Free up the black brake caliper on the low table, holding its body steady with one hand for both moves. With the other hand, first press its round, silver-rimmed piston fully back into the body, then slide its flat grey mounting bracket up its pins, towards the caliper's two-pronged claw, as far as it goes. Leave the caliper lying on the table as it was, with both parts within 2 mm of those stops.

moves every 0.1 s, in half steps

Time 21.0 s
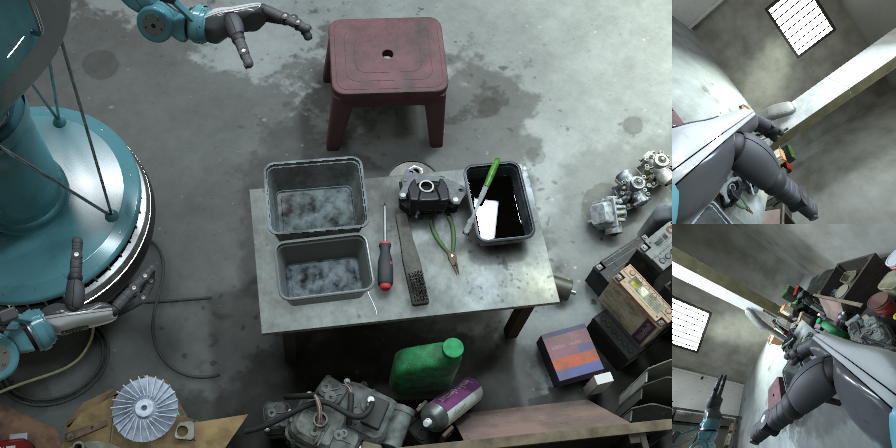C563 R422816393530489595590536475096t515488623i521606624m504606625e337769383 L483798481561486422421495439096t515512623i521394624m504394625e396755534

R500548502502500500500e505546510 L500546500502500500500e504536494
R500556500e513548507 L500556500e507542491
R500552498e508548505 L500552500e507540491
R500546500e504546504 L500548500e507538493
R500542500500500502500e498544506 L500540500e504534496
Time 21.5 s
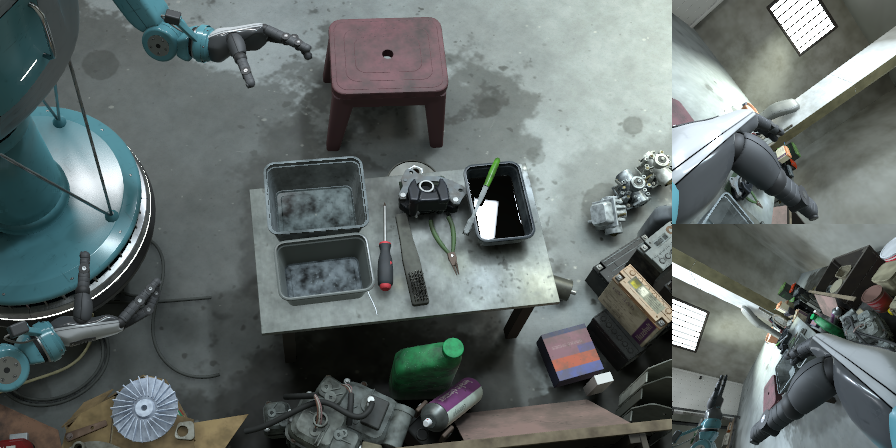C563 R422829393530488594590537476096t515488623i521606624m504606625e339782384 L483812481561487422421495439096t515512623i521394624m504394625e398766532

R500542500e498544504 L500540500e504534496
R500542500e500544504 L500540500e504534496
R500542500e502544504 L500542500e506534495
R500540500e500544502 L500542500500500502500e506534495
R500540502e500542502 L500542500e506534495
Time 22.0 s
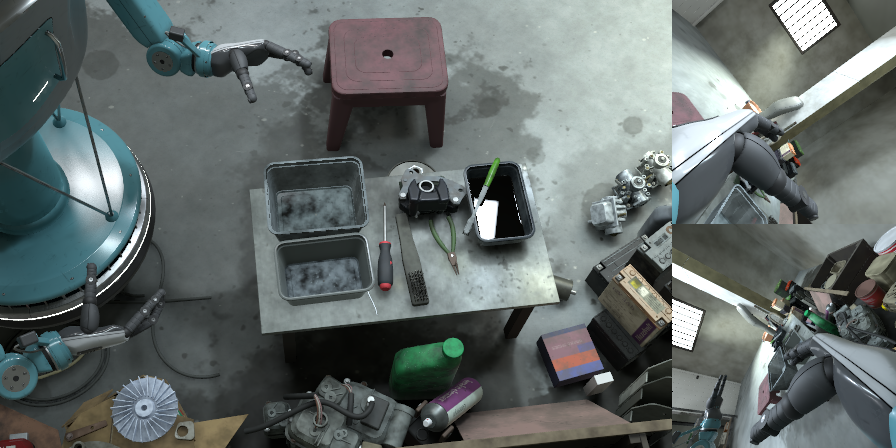C563 R422839393531488594590537476096t515488623i521606624m504606625e339793385 L483821481561487422421495439096t515512623i521394624m504394625e399775530

R500542500e502542502 L500542500500500500500e506534495
R500540500e502542504 L500540500e507536493
R500538500e502542502 L500540500e507534493
R500538500500500498500e502540502 L500538500e506534495
R502534498e500540504 L500534500498500500500e506532495
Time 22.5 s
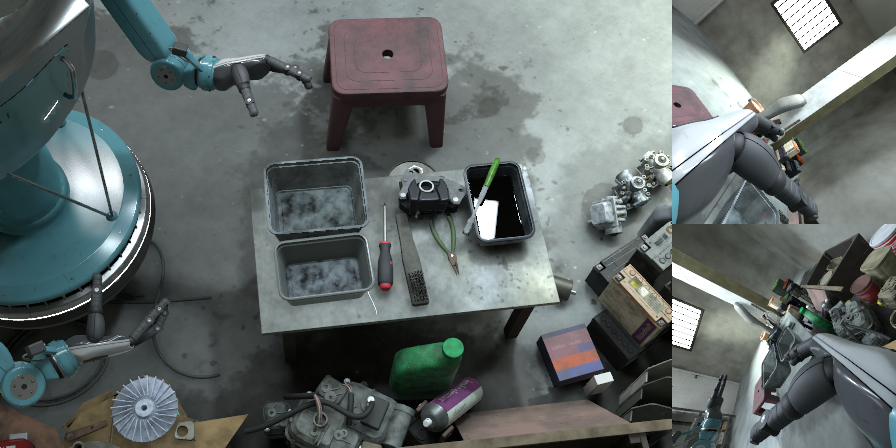C563 R422851393530488594590537476096t515488623i521606624m504606625e339804386 L483833481561487422421495439096t515512623i521394624m504394625e401784529

R502524498e494538505 L502524498e502526498
R500512500498500500500e496522506 L502512500498500498500
R500502498e500506504 L500502500
Re504500500
hold
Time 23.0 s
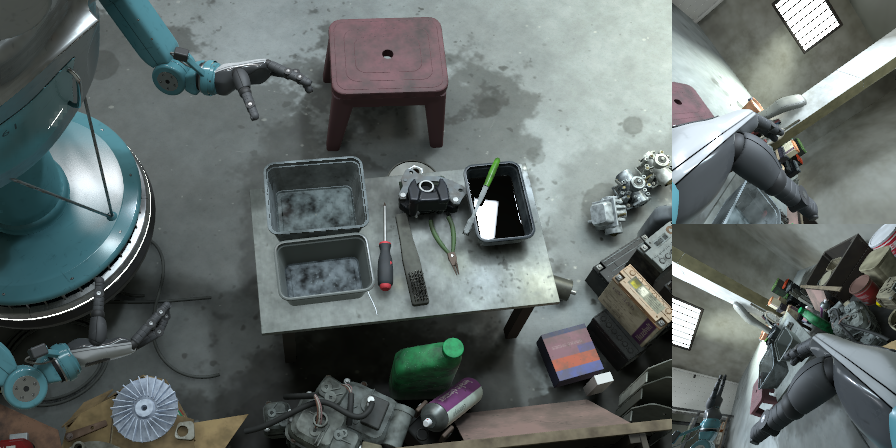C563 R422853393530489595590536475096t515488623i521606624m504606625e338809387 L483835481561486422421495439096t515512623i521394624m504394625e401788528

hold
hold
R502496500494500498500 L508504501506502502500
R504488500488500495500e485498493 L518508499512504505500
R508476501478498494500e471494488 L532514499521508508500
R510466503471496492500e469492491 L542518497527510510500
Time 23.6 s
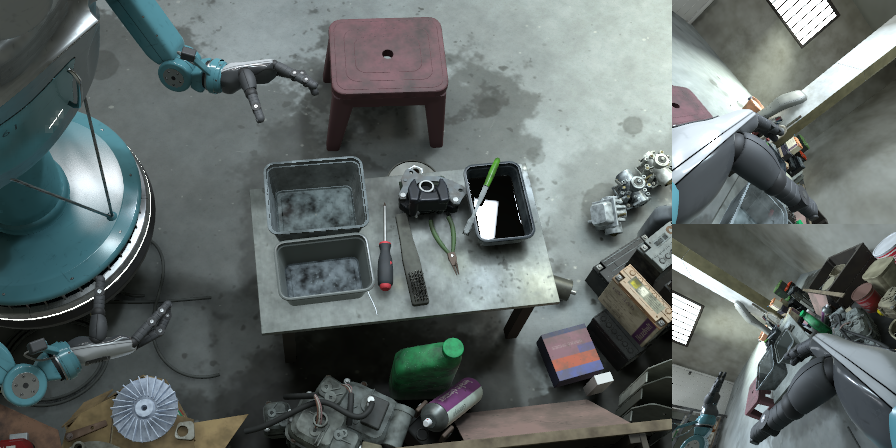C563 R423850393530496595591531473096t515488623i521606624m504606625e335809386 L487837481559494419419497441096t515512623i521394624m504394625e403787530

R512460503467496489500 L550520496533510513500
R512460503465498487500 L554520496535512513500
R514464501465498487500 L555516494535512515500
R514468503465496487500 L555512494535512515500
R514470503463496489500 L555506494537512513500
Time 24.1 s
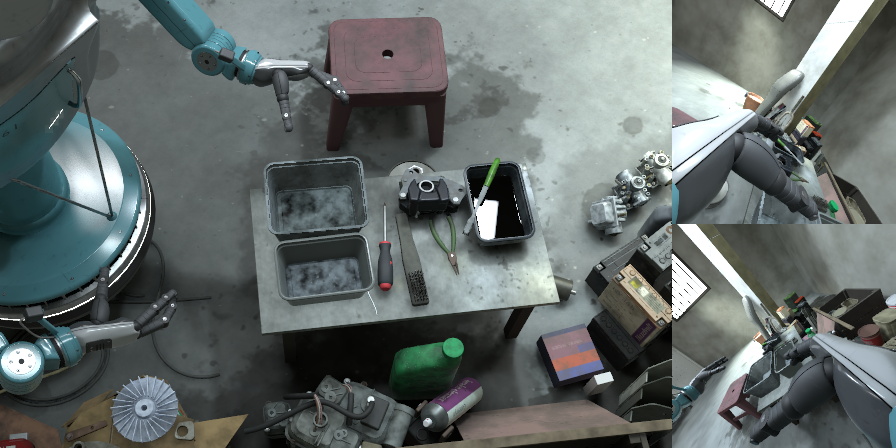C563 R426842393528524593594512469096t515488623i521606624m504606625e329807386 L501843479549526417413504451096t515512623i521394624m504394625e410787533

R512474503463498489500 L557500495537512513500
R512476503465498487500 L555496492535512515500
R512478503465496487500 L555496492535512515500
R514480503463496489500 L555500492537512513500
R512482505463498489500 L555506492537512515500
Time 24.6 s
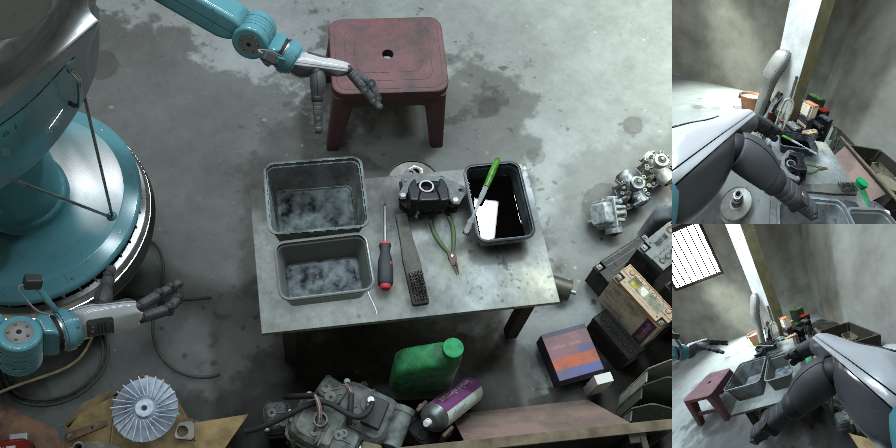C563 R430836394529551581595491471096t515488623i521606624m504606625e326806386 L515844478534558426407507463096t515512623i521394624m504394625e412794526

R512484505465498487500 L555512492535512515500
R512484505465496487500 L555520492535512515500
R512486505463496489500 L555530492537512513500
R511490507463498489500 L555538492537512513500
R511494507465498487500 L555542490535512513500
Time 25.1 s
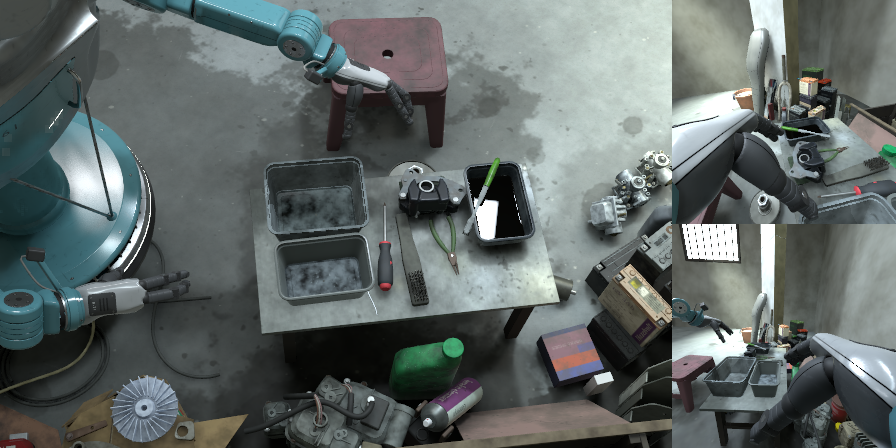C563 R433833394534572561594473480096t515488623i521606624m504606625e325805388 L529851476517582446403505476096t515512623i521394624m504394625e428801518

R512496505465496487500 L557542491535512513500
R512496505463496489500 L557544491537512513500
R511496507463498489500 L555546490537512513500
R511492507469498489500 L553544490535510513500
R510490505475498492500 L549540490531510513500
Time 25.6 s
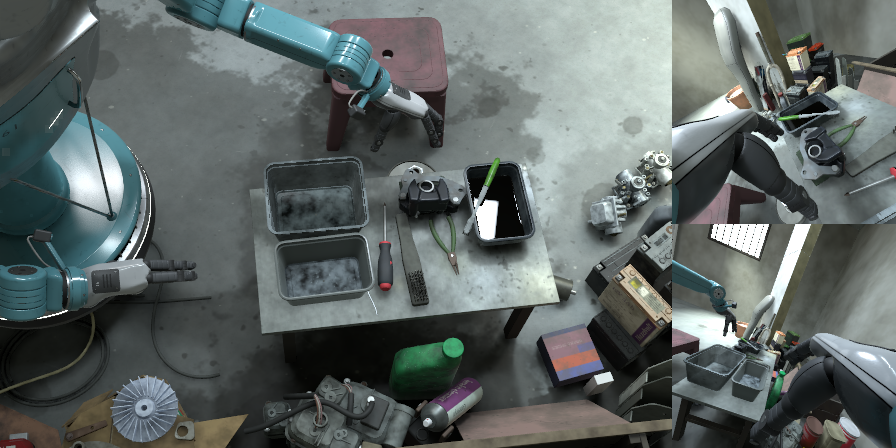C563 R436832395541584536591458494096t515488623i521606624m504606625e325805392 L543863475502597474401499488096t515512623i521394624m504394625e451802509

R506492502480498494500 L537528493523508510500
R504496502486498497500 L522518496516506505500
Re497500490 L512510499
R502498500498500498500 L506504498502500500500
R500498500
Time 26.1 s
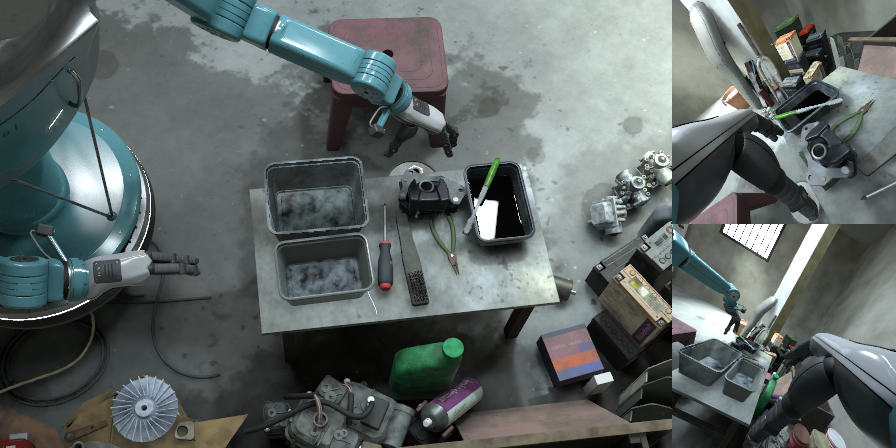C563 R437831395543586527590455500096t515488623i521606624m504606625e325805392 L549868474496599486400495492096t515512623i521394624m504394625e460800503

hold
hold
hold
L503502492t500499500
L506506480t500492502i500505501m500503500
L513510465t500498501i500502501m500502500
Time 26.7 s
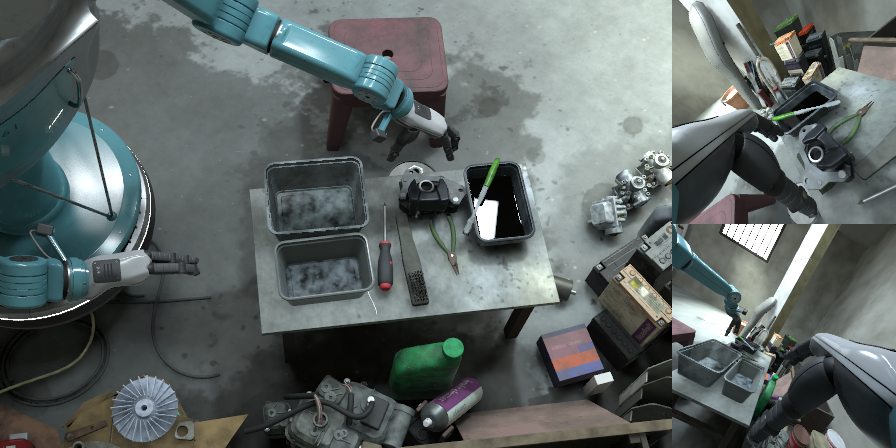C563 R437831395544586527589455499096t515488623i521606624m504606625e325805392 L549869472496599486400495492096t515510624i521395625m504394625e461801501

L518512453t500494502i500503501m500503500
L516516451t500501500m500502500
L516520457i500501500
L509524469
L505526482
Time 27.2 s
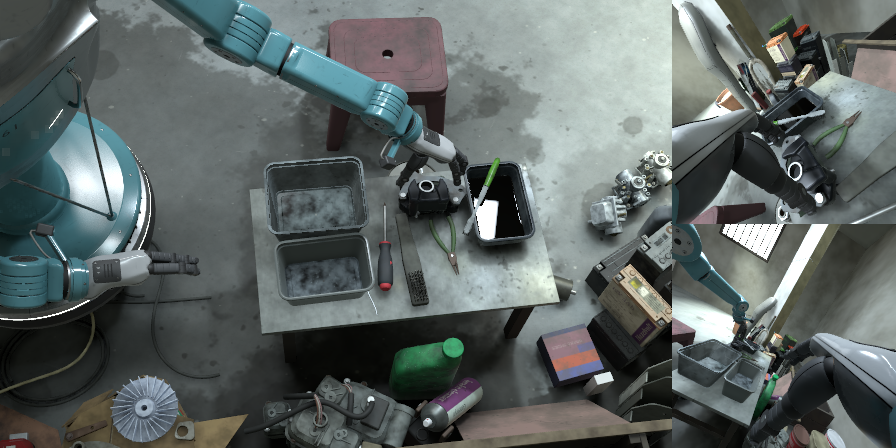C563 R437831395544586527589455499096t515488623i521606624m504606625e325805392 L553874461496599486400495492095t515508624i521398625m504397625e467800490

L501528492
L500528494
L498520498
L500512498
L500506500
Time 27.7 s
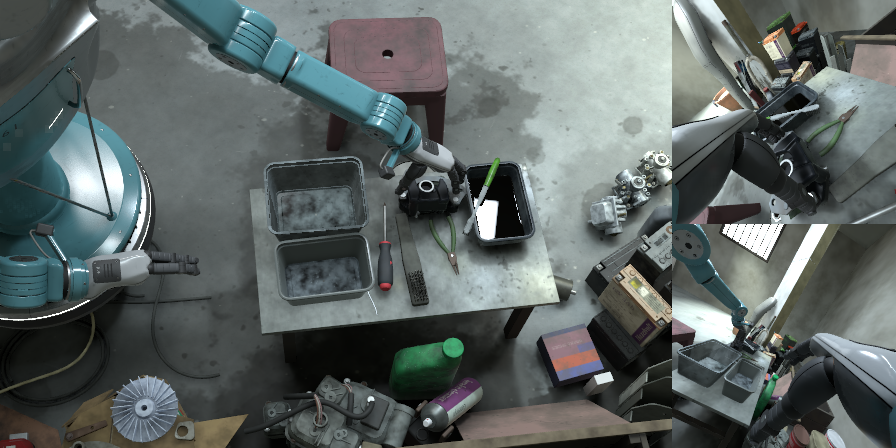C563 R437831395544586527589455499096t515488623i521606624m504606625e325805392 L553879460496599486400495492095t515508624i521398625m504397625e469799486

hold
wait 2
Lt500495500i500507500m500506500
Lt500489500i500512500m500511500
Lt500489500i500512500m500512500
Lt500490500i500512500m500512500
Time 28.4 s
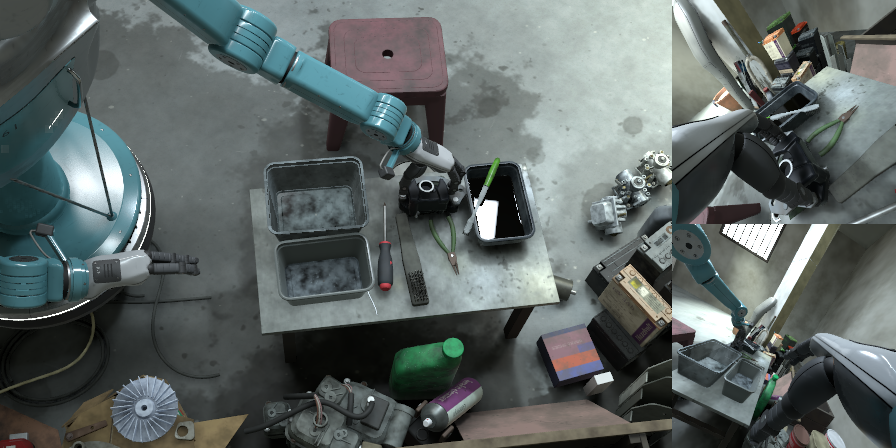C563 R437831395544586527589455499096t515488623i521606624m504606625e325805392 L553880460496599486400495492080t515501625i521407625m504405625e469799486

Lt500496500i500501500m500502500
Li500503500m500499500
Lt500495501
Lt500494501i500506501m500502500
hold
hold
L500502500
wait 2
Rt500502501i500498501m500497500 Lt500491500i500507500m500502500
Rt500508501i500492501m500492500 Lt501480500i499514500m500506500
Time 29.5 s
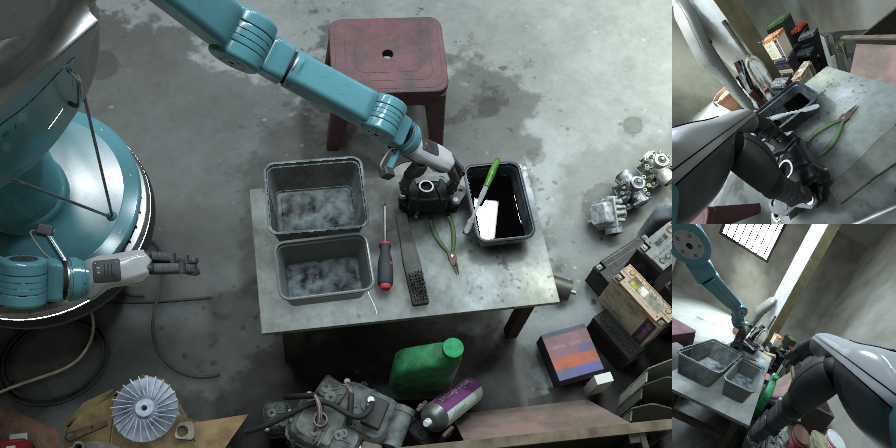C563 R437831395544586527589455499096t515488623i521605624m504606625e325805392 L553880460496599486400495492073t515498625i521410626m504409625e469799486

Rt500511501i500489501m500488500 Lt502468497i499522498m500510499
Rt500512500i500487500m500488500 Lt502465496i499524498m500511499
Rt500512500i500489500m500488500
Rt500504500i500498500m500499500
Rt500515500i500491500m500494499
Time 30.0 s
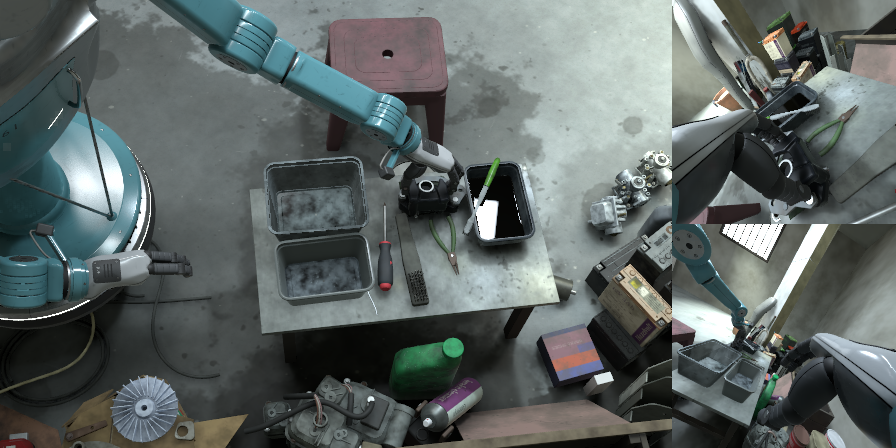C563 R437831395544586527589455499070t515504624i521589626m504590625e325805392 L553880460496599486400495492071t515496625i521411625m504410625e469799486

Rt500504500i500497500m500496500
Rt500509500i500495500m500496500
Rt500497500i500501500m500498501
Rm500499500
hold
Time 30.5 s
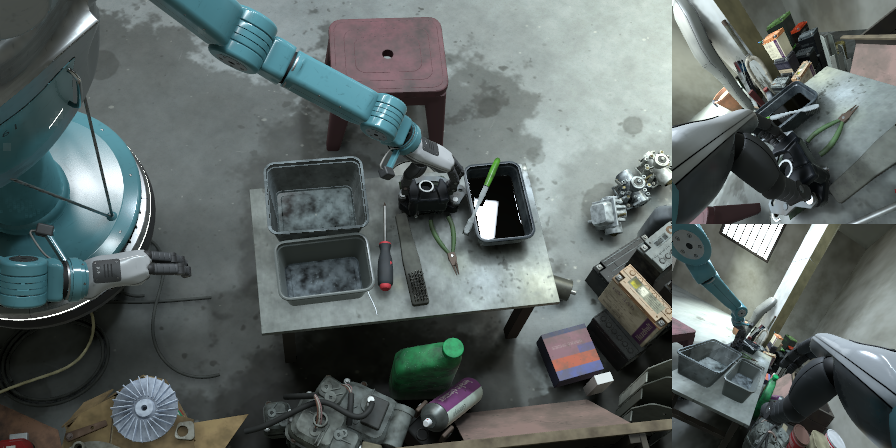C563 R437831395544586527589455499061t515510624i521585626m504586625e325805392 L553880460496599486400495492071t515496625i521411625m504410625e469799486

L498500500
L496496500
Re497500486 L494494500
Re494498453
R500500500e492496423 L500494498
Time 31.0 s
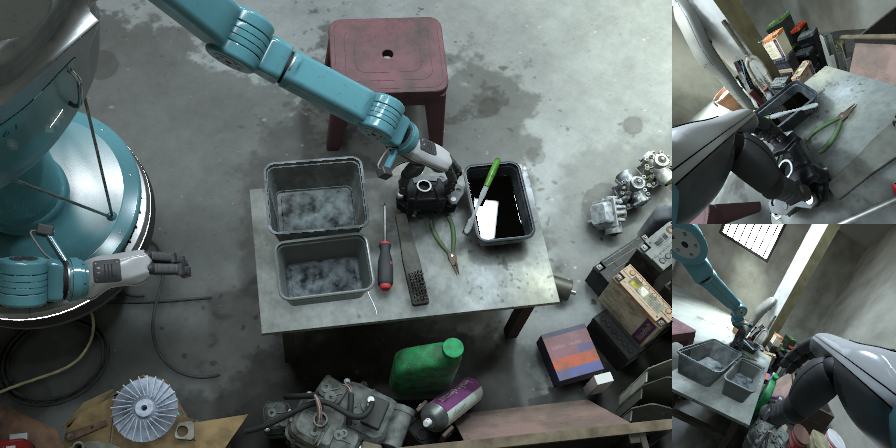C563 R437831395544586527589455499063t515508624i521586626m504586625e324805388 L552879460496599487400495492071t515496625i521410625m504410625e468800487

Re495492413 L502494498
Re501488416
Re505484420
Re510484425
Re514482429
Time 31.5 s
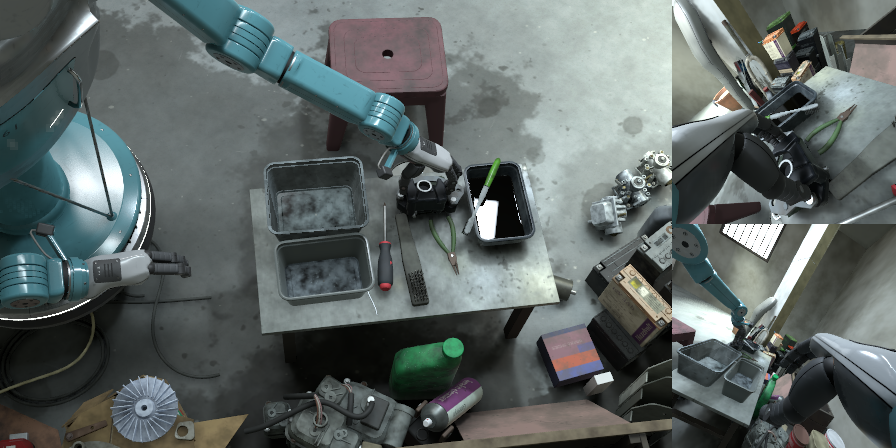C563 R437831395544586527589455500063t515508624i521586626m504586625e324802366 L552879460496599486400495492071t515496625i521410625m504410625e468800487

Re515482435
Re519480439
R500500500498500500500e518486455 L498490500
R504498502494500498500e512496481 L490478497
R507494507486498495500e507506507 L482464497
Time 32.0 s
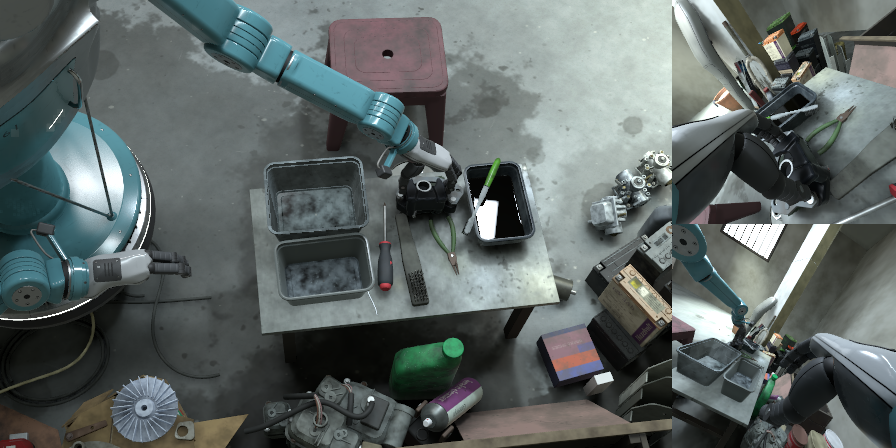C563 R438831395544586525589454500063t515508624i521586626m504586625e328798354 L551878460496599486400495492071t515496625i521410625m504410625e466801488

R511490511477498492500 L477448492498498504500
R515488515469498491500 L475432488497494508500
R517488515465496489500 L471422482497490514500
R519488516465496489500 L468420473495488518500e495502508
R519488516465498489500 L465422467494484524500e504498494
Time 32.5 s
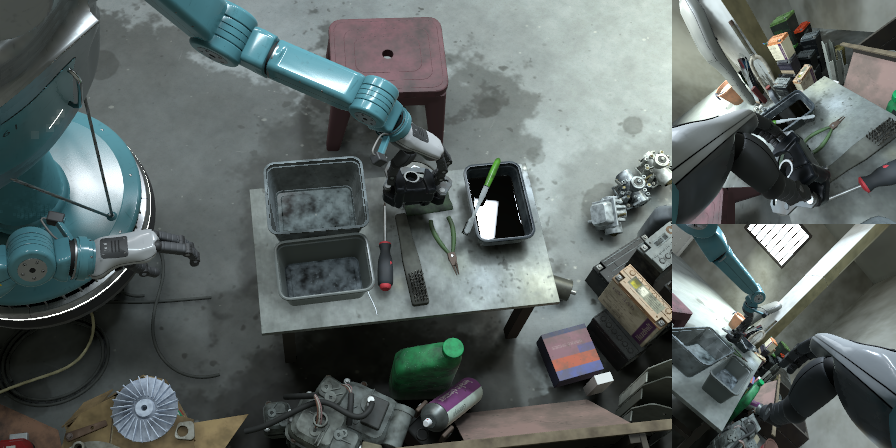C563 R442829397550586505585449515063t515508624i521586626m504586625e331803361 L545863456490598484402488487071t515496625i521410625m504410625e460803493

R519488518465498489500 L461430459494482528500e510498479
R517490515465496489500 L458440450492482529500
R519490516465496489500 L454452448491480531500
R519490516463498487500 L452460444491480533500
R519490516463498487500 L451466442491480533500
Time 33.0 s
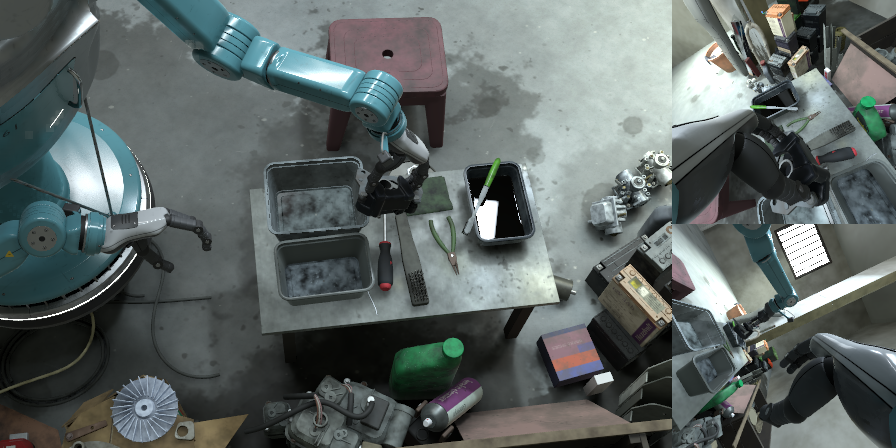C563 R448825401560577477578449535063t515508624i521586626m504586625e335807370 L532847443468590472413460471071t515496625i521410625m504410625e462803484

R517490515465496489500 L449468440491480533500
R519490514465496489500 L449468440491480531500e508496454
R519490514465496489500 L449468440491480531500e513492469
R519490516465498489500 L449470442493480534500e516490481
R517490515465498487500 L449470442493480534500e515490483
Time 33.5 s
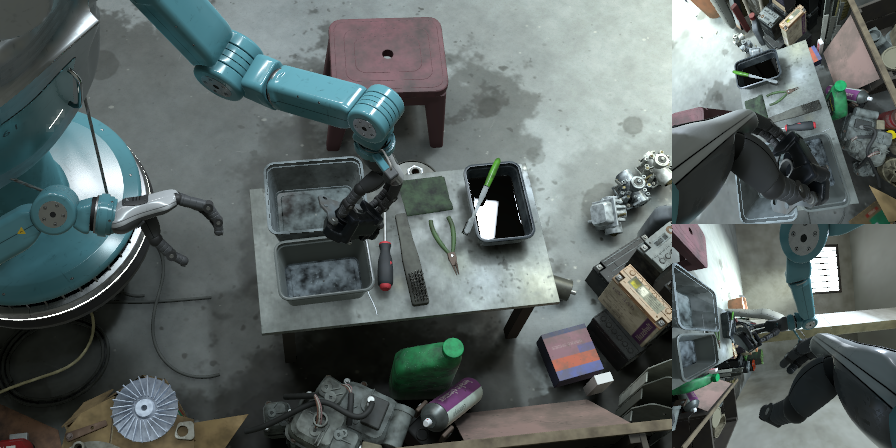C563 R453822404568559456572456553063t515508624i521586626m504586625e340809377 L517839426450576458435435460071t515496625i521410625m504410626e464802475

R517492513465496487500 L448470444491478533500e511492485
R517492513467496489500e519504508 L447470441491478531500e509492485
R515492511471498492500 L447470441491480531500e507494485
R511496507478498494500 L448470444491480533500e503496484
R508498505488498495500 L448470444489480533500e501496484
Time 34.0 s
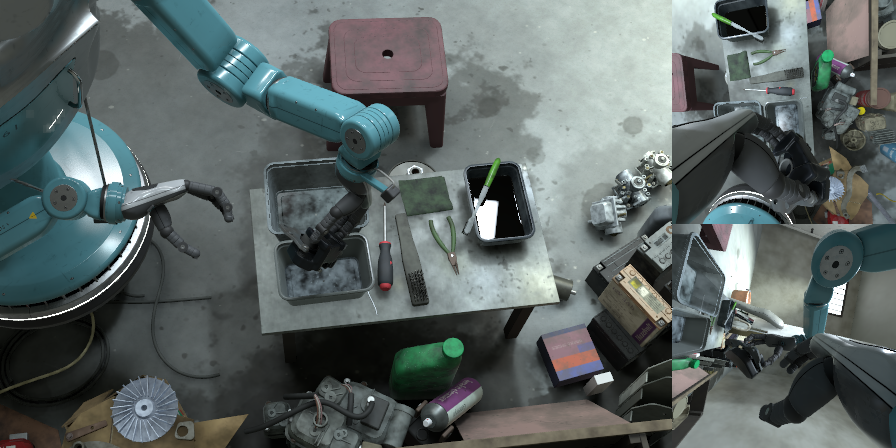C563 R457819407574539444567467566063t515508624i521586626m504586625e344810380 L503832410441557442464418456071t515495625i521409625m504409626e466801471

L448472446489480531500i499526498m501512499e499498488
L452474450492482527500e499498492
L459478459494486524500e499500492
L471482467494490520500e498500494
L480488478495492514500e500500498
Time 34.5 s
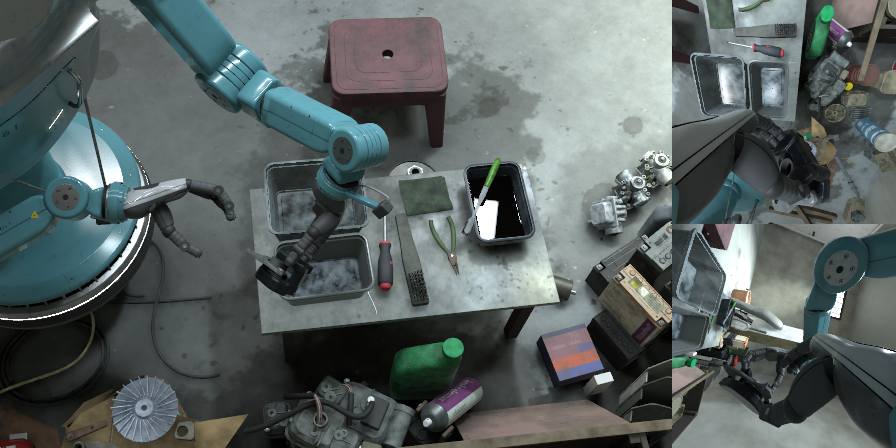C563 R458819407574537444567467567063t515508624i521586626m504586625e344810380 L491825398440539431490410457071t515495625i522409625m504409626e465801468

L489490487497494508500e502498502
L494494496498498504500
hold
hold
R511504493
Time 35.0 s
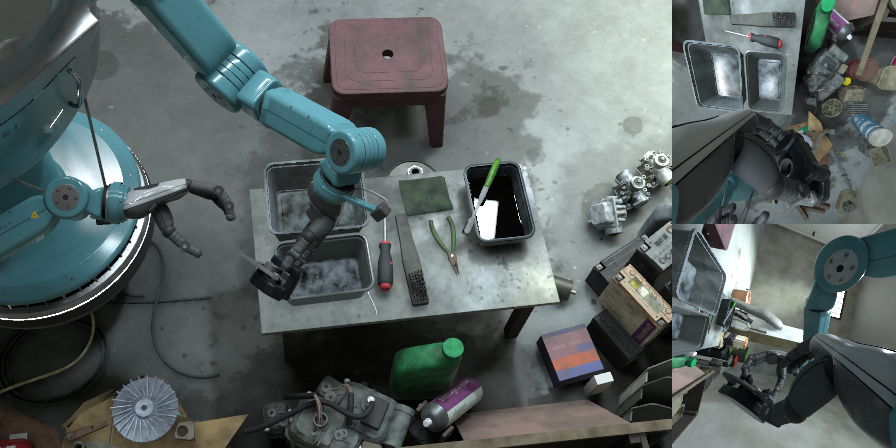C563 R458819407574537444567467567063t515508624i521586626m504586625e344810380 L489824396440536429494409458071t515495625i522409625m504409626e465800468

R524510482498498498500
R541516469498494496500 Lt504468496i498526498
R555522460500492494500
R560524457500492494500
R558524459500494494500 L500498500498500502500
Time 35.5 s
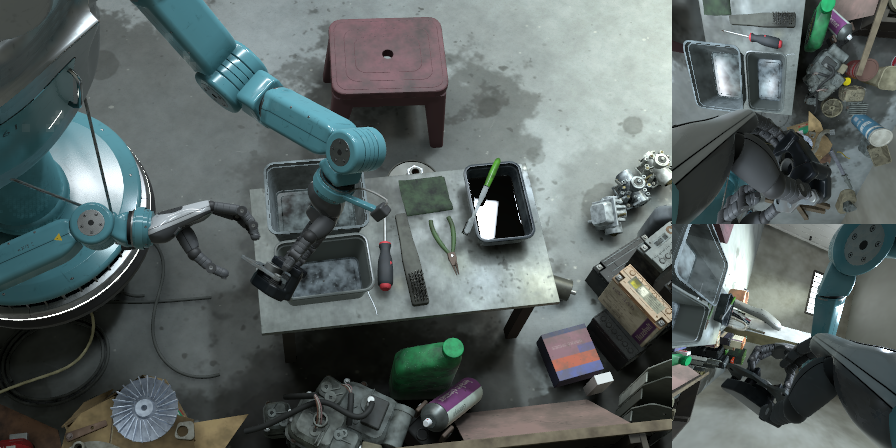C563 R469824399578534447562465570063t515508624i521586626m504586625e351810376 L489825396440536429494409458071t517495625i521409625m504409626e465800468

R549520468500496496500e537498489
R538516477e533498491
R525510484 L500496502500500502500t500468496m501512498
R517506489
R508502495
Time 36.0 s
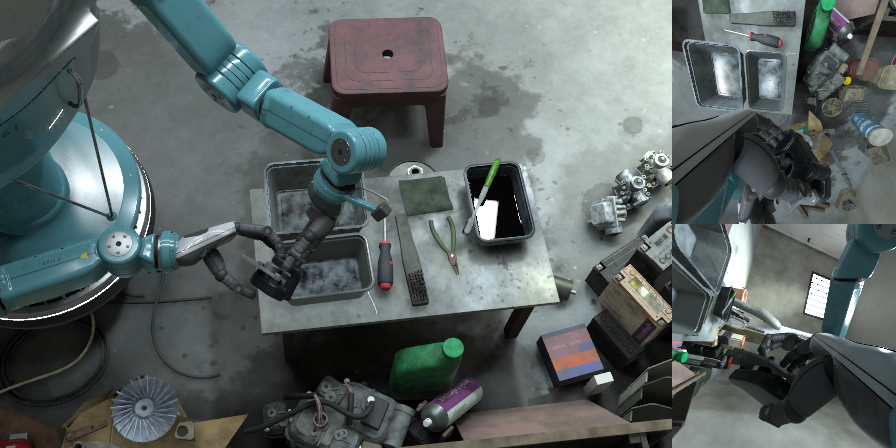C563 R479827393580532449560464571063t515508624i521586626m504586625e359810375 L489824396440536429495409459071t517495625i521409625m504409626e465800468

hold
hold
Rt500503500i500498500m500497500
Rt500505500i500495500m500495500
hold
Rt500505500i500495500m500495500
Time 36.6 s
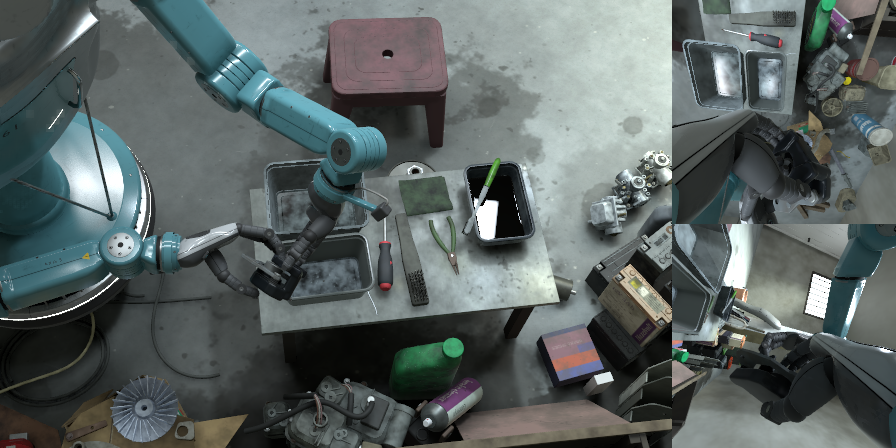C563 R479827392580532449560464571054t515512624i521581626m504581625e359810375 L489824396440536429495409459071t516495625i521409625m504409625e465800468

Rt500504500i500495500m500495500
Rt500504500i500495500m500495500
Rt500504500i500495500m500495500
Rt500504500i500495500m500495500
Rt500504500i500494500m500495500
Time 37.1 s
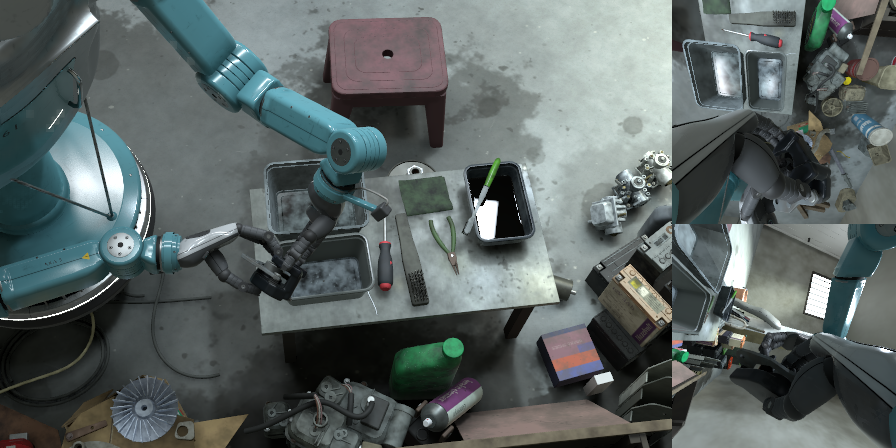C563 R479828392580532449560464571042t515518624i521574626m504574625e359810375 L489824396440536429495409459071t516495625i521409625m504409625e465800468

Rt500504500i500495500m500498500
Rt500504499i500496499
Rt501517496i500490497m500495498
Rt502529492i499482495m500490497 Lt500468496
Rt503532490i499479494m500489496
Ri499478494m500488497
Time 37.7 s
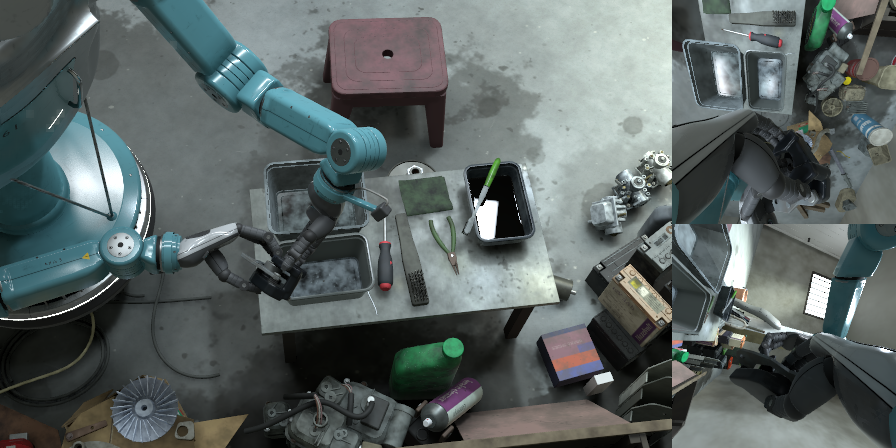C563 R479828392580532449560464571037t515521624i521572625m504573625e359810375 L489824396440536429495409459071t516495625i521409625m504409625e465800468

hold
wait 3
R498500498
R498500496
R497502494
R497502494
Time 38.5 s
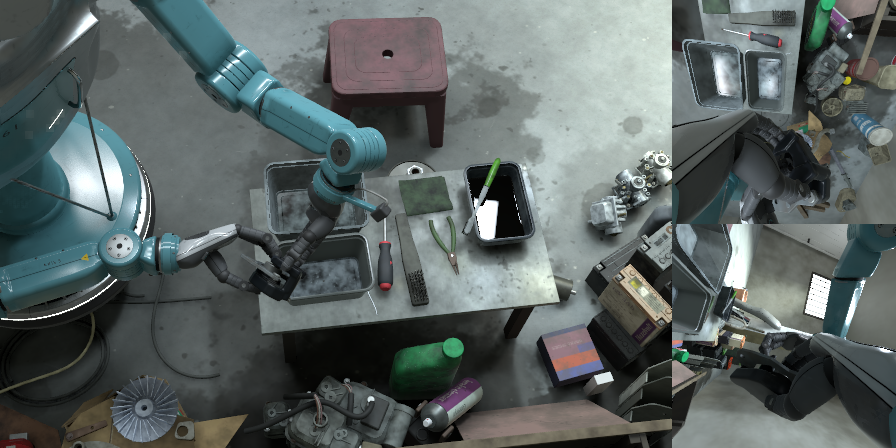C563 R479828392580532449560464571036t515522624i521572625m504573625e359810374 L489824396440536429495409459071t516495625i521409625m504409625e465800468

R495504492
R495504492
R495504490
R495504490m501487496
R493506489t502526492
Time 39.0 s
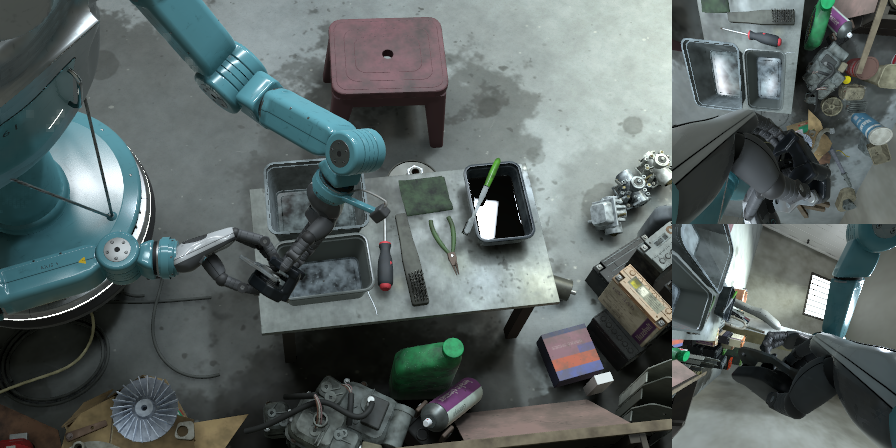C563 R478828391580532449560464572032t516526623i521572625m504573625e357810374 L489825395440536429495409459071t516495625i521409625m504409625e465801468

R493506489
R493506489i500477493 L506496504
R493506487
hold
R495508490t502521493m500486495
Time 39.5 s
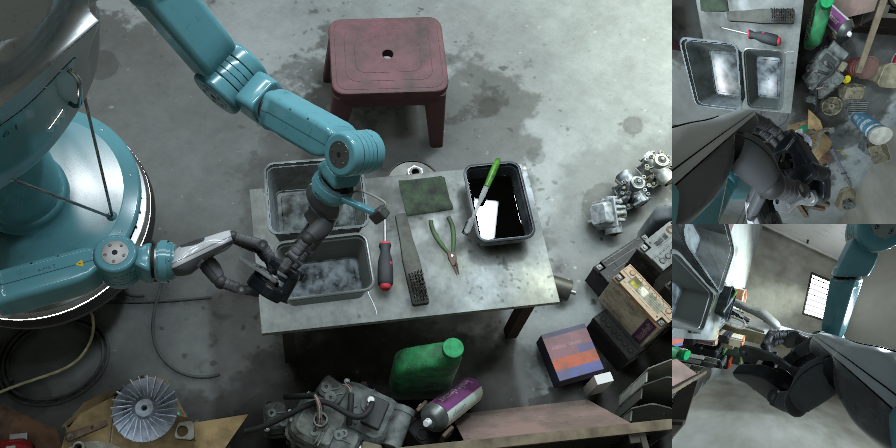C563 R477828390580532450559463571028t516529623i522571625m505572625e356810373 L489825395439535429495409459071t515495625i521409625m504409625e465801468

hold
hold
R495506494
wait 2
R495506492
hold
R493508489
R493508489
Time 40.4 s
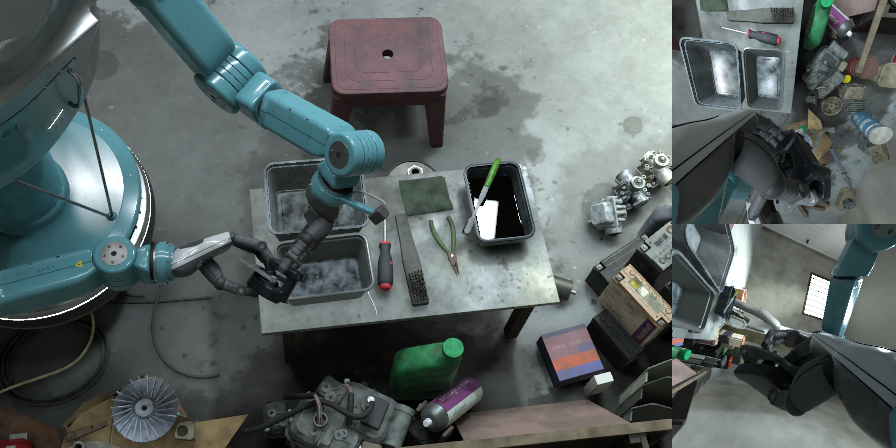C563 R477829389580532450559463572026t516530623i522571625m505571625e356810373 L488825395439535429495409459071t515495625i521409625m504409625e465801468

R493508487
R493508487
R493508489
hold
hold
R500504498t501509497i499488497m500493498
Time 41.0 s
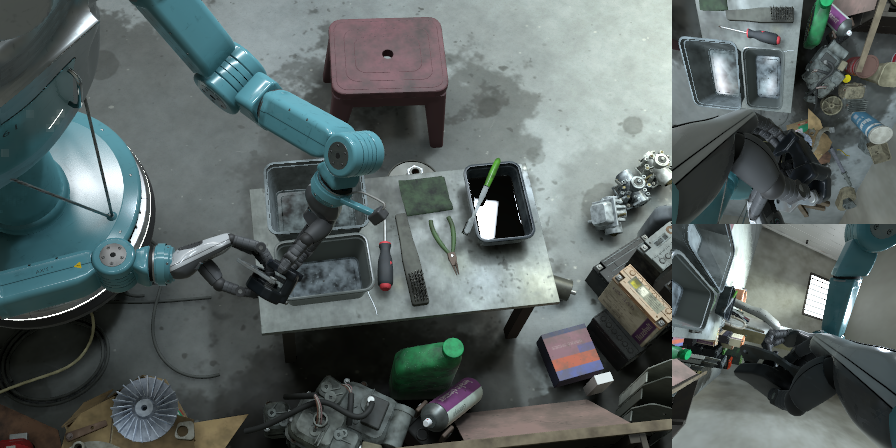C563 R476829389580532450559463572026t516530623i522571625m505571625e356809373 L488825395439535429495409459071t515495625i521409625m504409625e464801468

R505498506t499500500i500499500m500499500
R509494513t500499500i500501500m500501500
R509494515t500499500i500502500m500502500
R505494514t500499500i500502500m500503500
R497494512t500499500i500503500m500503500
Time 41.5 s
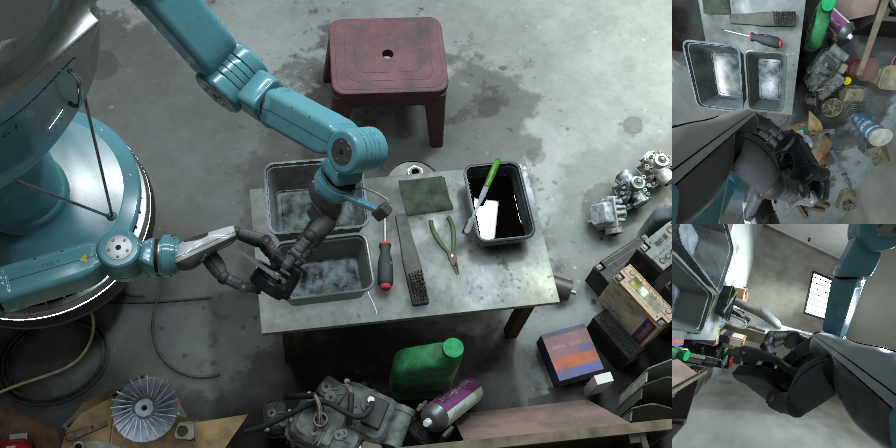C563 R478828392579532449561464571033t516525624i522573625m505574625e358810375 L490824396440536429495409459071t515495625i521409625m504409625e465800468

R485490515t500493500i500504500m500504500
R476488518502498500500t499492500i499502500m499502500
R475482516506494502500t499491500i499501500
R477474510509490507500t499493500
R486468505513484513500t500498500
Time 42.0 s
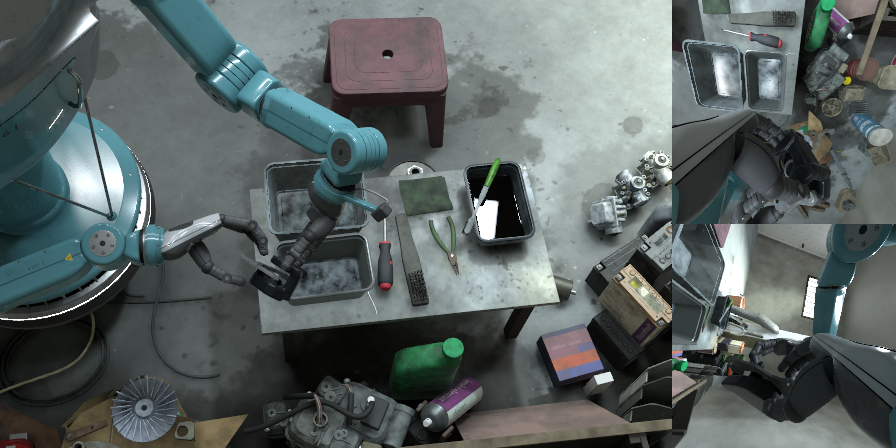C563 R473823395581538455558462572046t515515624i521576625m504576625e354809370 L489825396440536429495409459071t514495625i521409625m504409625e465800468

R496466500517480517500t500501500
R500472496515482515500
R500482496511486511500
R500492498
Lt503468496m500513499
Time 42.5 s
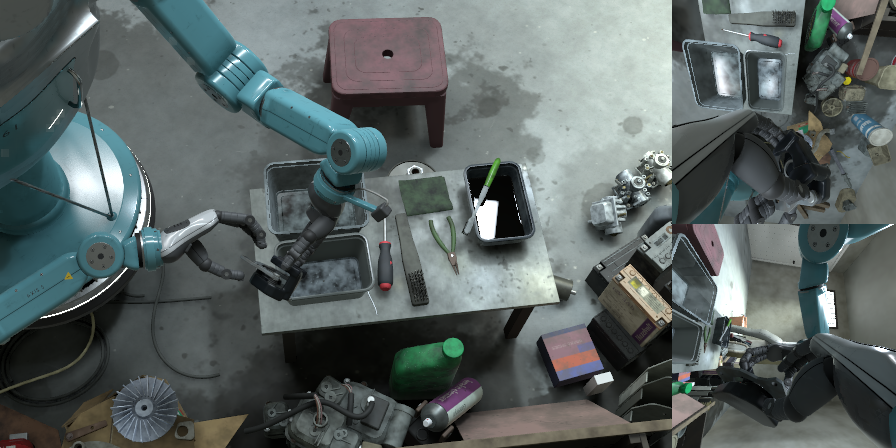C563 R473819395581549469553461575045t515517624i521576625m504576625e361802352 L489825396440536429495409459071t514495625i521409625m504409625e465800468

hold
hold
Rt500504500i500495500m500496500
R502498500
Rt500504500m500496500
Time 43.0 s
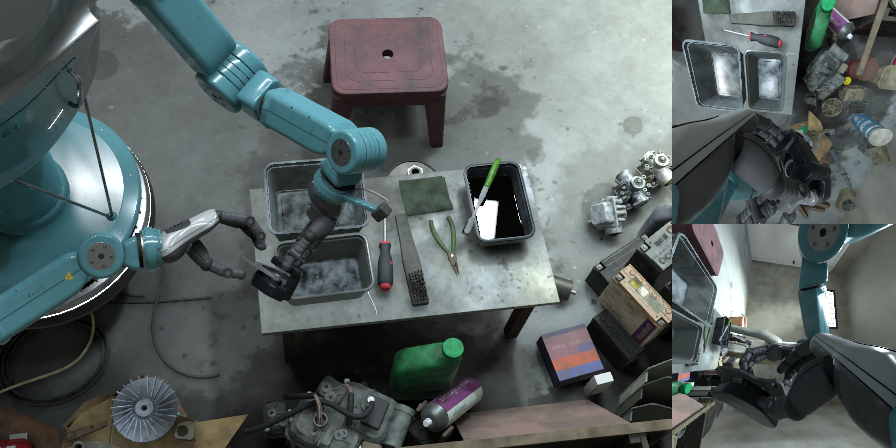C563 R473818395581549469553461575038t515520624i521572625m504573625e361802352 L489825396440536429495409459071t516495625i521409625m504409625e465800468

Rt500503500i500495500m500496500
R500500498500498502500t500503500m500496500
Rt500503500i500496500m500496500
Rt500503500i500495500m500496500
R500500502t500503500m500496500
Rt500503500i500495500m500496500
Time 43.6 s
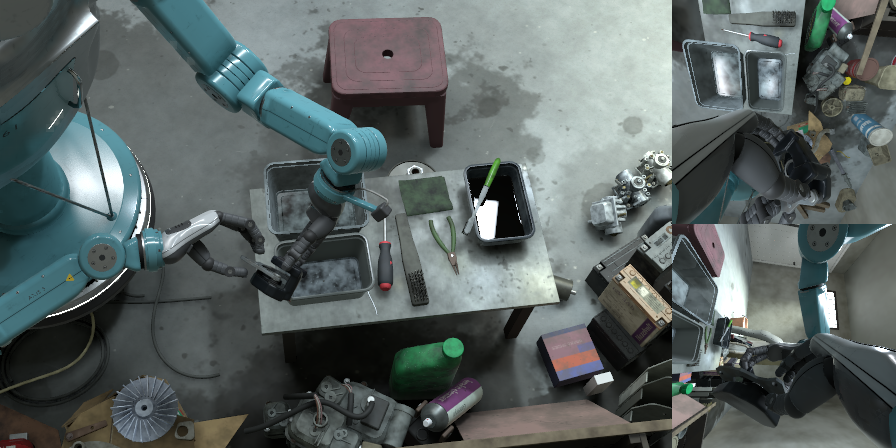C563 R473819395581550469553461576026t516524624i521564625m504566625e362801351 L489825396440536429495409458071t516495625i521409625m504409625e465800468

Rt500503500i500495500m500496500
Rt500503500i500495500m500496500
Rt500503500i500495500m500496500
Rt499503500i500495500m500496500
Rt499504500i500495500m500496500
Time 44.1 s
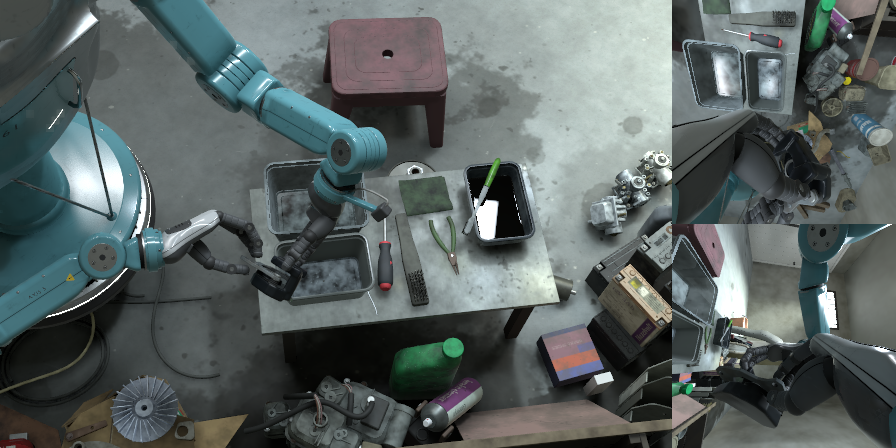C563 R473819395581550469553461576016t515528624i521557626m504560625e362801351 L489825396440536429495409458071t516495625i521409625m504409625e465800468

Ri500495500m500496500
R502498502t500504500i500495500m500496500
R504496504t500504500i500496499m500496500
R505496506t500504500i500497499m500495500
R507496509t500499500i500498500m500495500
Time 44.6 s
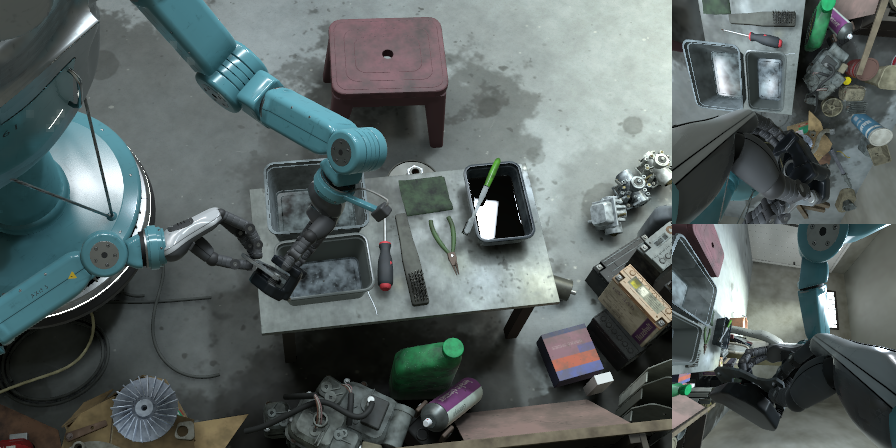C563 R474818396581550469553461576005t515532624i521551625m504554625e363801351 L490824396440536429495409459071t516495625i521409625m504409625e465800468

R507496509t500501500i500500501m500498500
R505496506t501512496i499494497m500498498
R505496506t503526491i498486492m500495496
R507494509t504533485i498482489m501492495
R509494509t504530487m501494497
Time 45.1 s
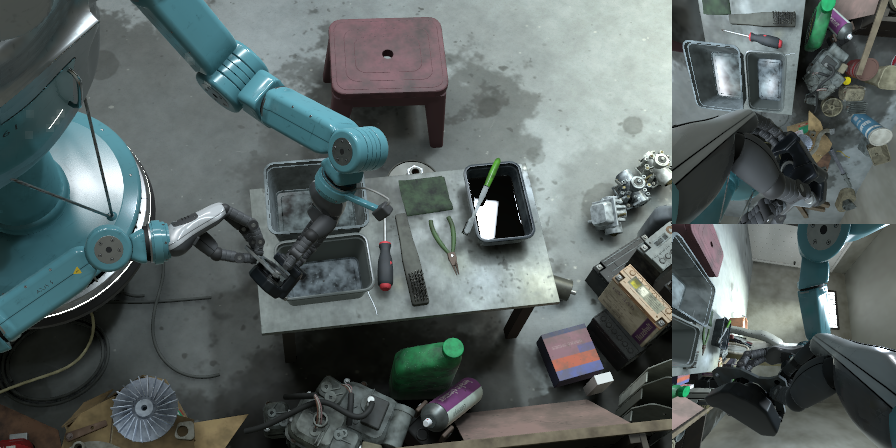C563 R476817398581550469553461575000t515535623i519549624m504550623e365801352 L490824396440536429495409459071t516495625i521409625m504409625e465800468

R509494509i501481490
R507494509t503528488
R507494509
R507496509m500494497
R507496507 Lt500468496m501512499
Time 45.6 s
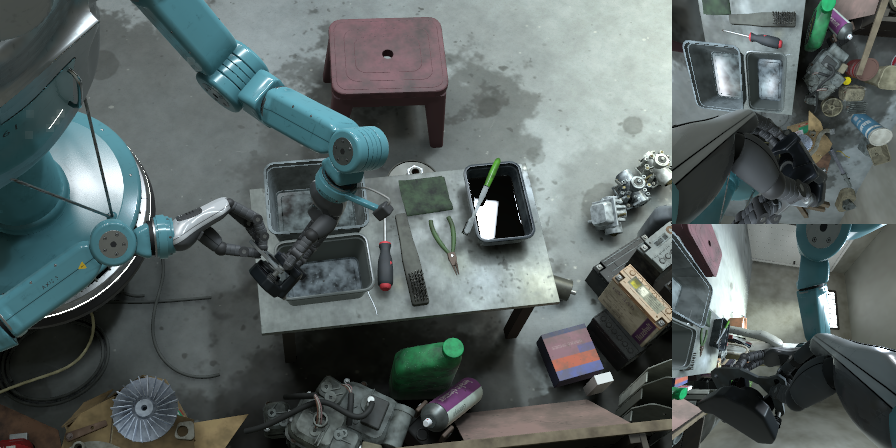C563 R477816400581550469553461575000t516535623i521550624m505550623e367802353 L490824396440536429495409459071t516495625i521409625m504409625e465800468

R505496506
hold
hold
hold
R502498500t501515495i499490496m500497499
R498500498t500499500i500499500m500499500
